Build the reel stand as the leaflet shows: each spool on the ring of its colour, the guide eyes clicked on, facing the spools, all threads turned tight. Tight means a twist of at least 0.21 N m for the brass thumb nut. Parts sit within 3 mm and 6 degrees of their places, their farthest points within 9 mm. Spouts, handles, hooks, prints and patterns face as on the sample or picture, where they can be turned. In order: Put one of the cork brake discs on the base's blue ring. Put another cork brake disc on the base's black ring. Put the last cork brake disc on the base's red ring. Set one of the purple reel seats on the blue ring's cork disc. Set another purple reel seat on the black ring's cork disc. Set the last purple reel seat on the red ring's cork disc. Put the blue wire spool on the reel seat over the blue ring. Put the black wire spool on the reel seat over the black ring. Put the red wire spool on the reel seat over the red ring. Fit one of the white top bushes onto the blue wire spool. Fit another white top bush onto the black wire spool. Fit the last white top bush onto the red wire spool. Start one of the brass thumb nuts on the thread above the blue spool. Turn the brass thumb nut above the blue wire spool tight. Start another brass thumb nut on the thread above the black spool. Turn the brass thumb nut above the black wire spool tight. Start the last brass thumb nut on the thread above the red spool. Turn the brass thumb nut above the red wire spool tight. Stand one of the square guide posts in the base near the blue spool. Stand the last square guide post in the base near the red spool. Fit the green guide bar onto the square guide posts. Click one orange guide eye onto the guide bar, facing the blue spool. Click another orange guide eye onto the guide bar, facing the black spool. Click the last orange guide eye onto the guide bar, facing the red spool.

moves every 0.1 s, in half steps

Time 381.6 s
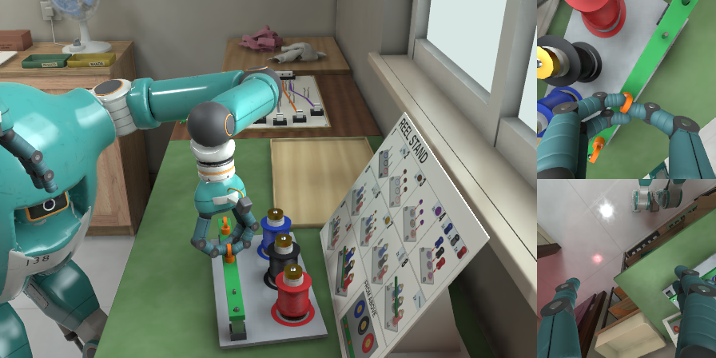C527 R412585407501600500554500584126t500425646i512574647m488574647e353558372 L480638451507600494418502443000t500508629i512491631m488499628e495589526

L500524500
L501530502
L501534502i500510497
hold
hold
L501522502
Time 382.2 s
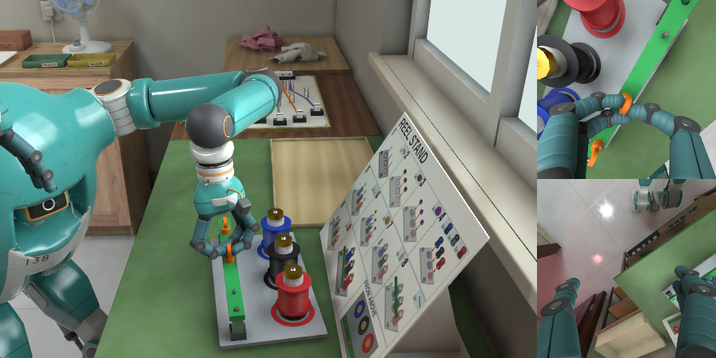C527 R412585407501600500554500584126t500425646i512574647m488574647e353558372 L480639451508599493418502443000t500508627i512490629m488499628e495589527

L501514502
L501506502
L501498502
L501496502
L500494500t500492495
